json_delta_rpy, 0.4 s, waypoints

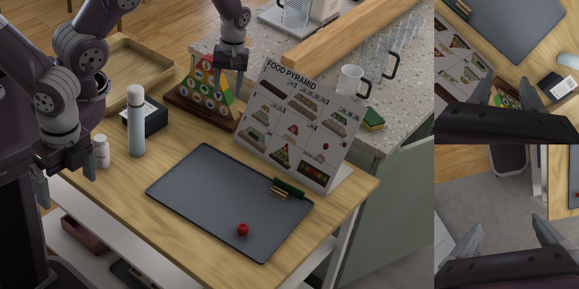R 342 -72 432, 0 0 -100, 0 100 0, 94. L 178 589 238, 6 -9 -99, -80 -60 1, 51. Base. Camera 1055 -531 1284, -47 59 -66, 74 67 7

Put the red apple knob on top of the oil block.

{"right": {"position": {"x": -0.4, "y": 0.3, "z": 0.1}, "rotation": {"roll": 0.1, "pitch": 0.0, "yaw": 0.0}}, "left": {"position": {"x": 70.8, "y": -51.4, "z": -30.9}, "rotation": {"roll": 1.3, "pitch": 0.6, "yaw": -28.1}}, "base": {"forward": -0.1, "left": 0.4, "turn_left": -0.1}}
